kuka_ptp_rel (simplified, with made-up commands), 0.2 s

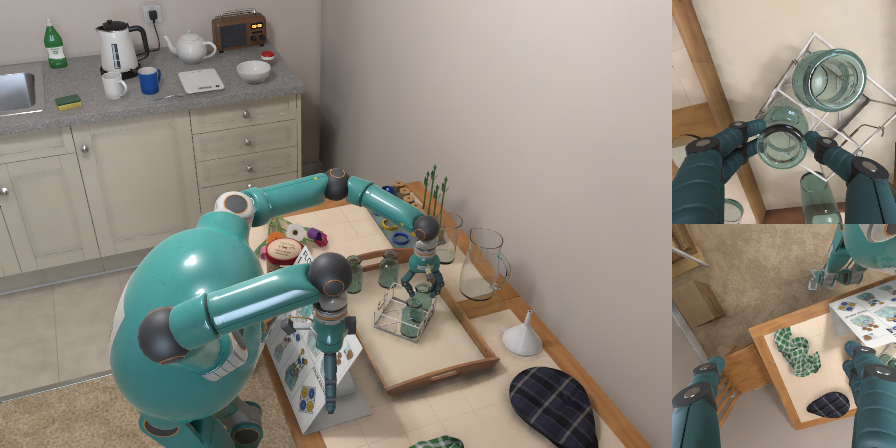R joints 50 146 -12 93 -36 108 96, 283 -428 505, 0 0 -100, 0 100 0, 126, tips 0 -75 146, 12 74 147, -12 74 147. L joints 98 54 -76 75 -90 81 -137, 607 209 113, 5 -1 -100, -100 -2 -5, 41, tips 0 30 145, 12 -27 146, -12 -28 146. Torso joints 430. Base. Camera 216 -1258 1454, 7 80 -59, 100 -7 2

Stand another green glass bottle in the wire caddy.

L: PTP_REL {A1 1.54, A2 1.02, A3 0.69, A4 0.68, A5 0.97, A6 1.94, A7 0.00}
L: GRIP(57.1)
L: SET_thumb({thumb_x 0.0, thumb_y 1.5, thumb_z -0.4})
L: SET_index({index_x 0.0, index_y -2.8, index_z -0.2})
L: SET_middle({middle_x 0.0, middle_y -2.7, middle_z -0.2})
